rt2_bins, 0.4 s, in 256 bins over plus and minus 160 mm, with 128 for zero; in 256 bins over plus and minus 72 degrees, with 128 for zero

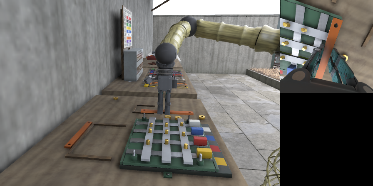R 699 -141 81, 0 0 -100, -25 -97 0, 24. Base. Camera 907 665 373, -13 -96 -26, -99 13 1

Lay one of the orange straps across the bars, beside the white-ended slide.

0 128 128 114 128 128 128 255 128 128 128
